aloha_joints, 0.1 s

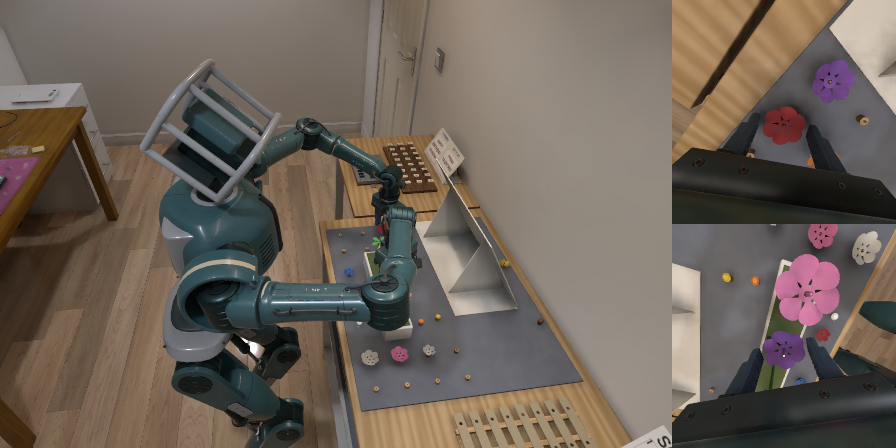R joints 99 18 -101 92 -82 82 -47, 454 -29 132, 0 0 -100, -87 -50 0, 61. L joints 87 48 -104 83 -90 74 -115, 519 294 32, 0 0 -100, 50 -87 0, 65. Torso joints 383. Base. Camera 174 -807 1000, 12 76 -64, 99 -14 2
[1.524, 0.834, -1.816, 1.448, -1.565, 1.288, -2.000, 0.59, 1.725, 0.318, -1.761, 1.613, -1.427, 1.424, -0.823, 0.55, 0.383, 0.000, 0.000, 0.000]

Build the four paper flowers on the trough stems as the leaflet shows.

[1.524, 0.834, -1.816, 1.448, -1.564, 1.288, -2.001, 0.45, 1.725, 0.318, -1.761, 1.613, -1.427, 1.424, -0.823, 0.56, 0.383, 0.000, 0.000, 0.000]
